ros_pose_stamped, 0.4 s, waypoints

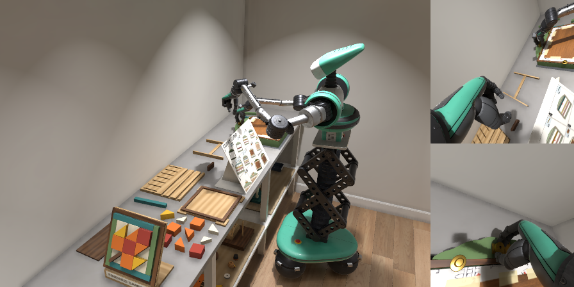R 658 -258 74, 0 1 -100, 90 -44 -1, 17, tips 14 30 124, 23 63 125, 6 62 125, -10 40 59, -21 40 54. L 532 237 350, 0 0 -100, -82 57 0, 20, tips 15 -22 124, 15 -71 125, 6 -43 74, -10 -41 66, -21 -39 60. Base. Camera -193 2071 1089, 37 -82 -43, -91 -41 0
right_pose: {position: {x: 0.6584, y: -0.2576, z: 0.0735}, orientation: {x: -0.850, y: -0.527, z: -0.002, w: 0.005}}
right_gripper: {position: 0.0171}
right_thumb: {thumb_x: 0.0139, thumb_y: 0.0303, thumb_z: 0.1241}
right_index: {index_x: 0.0235, index_y: 0.0632, index_z: 0.1251}
right_middle: {middle_x: 0.0063, middle_y: 0.0617, middle_z: 0.1247}
right_ring: {ring_x: -0.0097, ring_y: 0.0400, ring_z: 0.0592}
right_little: {little_x: -0.0213, little_y: 0.0404, little_z: 0.0537}
left_pose: {position: {x: 0.5317, y: 0.2367, z: 0.3500}, orientation: {x: 0.465, y: -0.886, z: 0.000, w: 0.000}}
left_gripper: {position: 0.0198}
left_thumb: {thumb_x: 0.0152, thumb_y: -0.0225, thumb_z: 0.1243}
left_index: {index_x: 0.0149, index_y: -0.0712, index_z: 0.1255}
left_middle: {middle_x: 0.0064, middle_y: -0.0434, middle_z: 0.0740}
left_ring: {ring_x: -0.0099, ring_y: -0.0405, ring_z: 0.0657}
left_little: {little_x: -0.0210, little_y: -0.0387, little_z: 0.0600}
base: {forward: 0.0000, left: 0.0000, turn_left: 0.000}

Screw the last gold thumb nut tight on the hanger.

right_pose: {position: {x: 0.6597, y: -0.2572, z: 0.0743}, orientation: {x: -0.981, y: -0.196, z: -0.001, w: 0.003}}
right_gripper: {position: 0.0017}
right_thumb: {thumb_x: 0.0167, thumb_y: 0.0413, thumb_z: 0.1211}
right_index: {index_x: 0.0234, index_y: 0.0589, index_z: 0.1243}
right_middle: {middle_x: 0.0056, middle_y: 0.0584, middle_z: 0.1236}
right_ring: {ring_x: -0.0097, ring_y: 0.0410, ring_z: 0.0570}
right_little: {little_x: -0.0213, little_y: 0.0414, little_z: 0.0516}
left_pose: {position: {x: 0.5322, y: 0.2370, z: 0.3497}, orientation: {x: 0.465, y: -0.886, z: 0.001, w: 0.001}}
left_gripper: {position: 0.0196}
left_thumb: {thumb_x: 0.0154, thumb_y: -0.0228, thumb_z: 0.1243}
left_index: {index_x: 0.0148, index_y: -0.0716, index_z: 0.1255}
left_middle: {middle_x: 0.0064, middle_y: -0.0435, middle_z: 0.0742}
left_ring: {ring_x: -0.0100, ring_y: -0.0406, ring_z: 0.0650}
left_little: {little_x: -0.0207, little_y: -0.0386, little_z: 0.0600}
